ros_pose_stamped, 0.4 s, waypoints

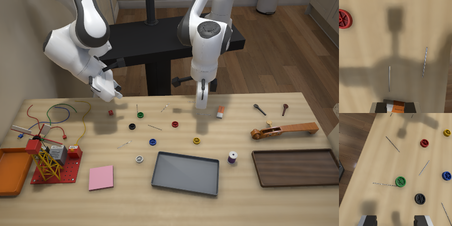R 591 -257 116, 17 63 -75, 97 1 23, 40. L 663 41 87, 0 0 -100, -94 33 0, 19. Camera 1274 -221 738, -64 15 -75, 23 97 -1
right_pose: {position: {x: 0.5905, y: -0.2567, z: 0.1159}, orientation: {x: -0.632, y: -0.691, z: -0.311, w: 0.162}}
right_gripper: {position: 0.0400}
left_pose: {position: {x: 0.6629, y: 0.0411, z: 0.0866}, orientation: {x: 0.578, y: -0.816, z: 0.000, w: 0.001}}
left_gripper: {position: 0.0187}

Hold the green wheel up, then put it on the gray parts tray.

right_pose: {position: {x: 0.6037, y: -0.2540, z: 0.0896}, orientation: {x: -0.733, y: -0.567, z: -0.299, w: 0.226}}
left_pose: {position: {x: 0.6626, y: 0.0405, z: 0.0870}, orientation: {x: 0.580, y: -0.814, z: 0.000, w: 0.001}}
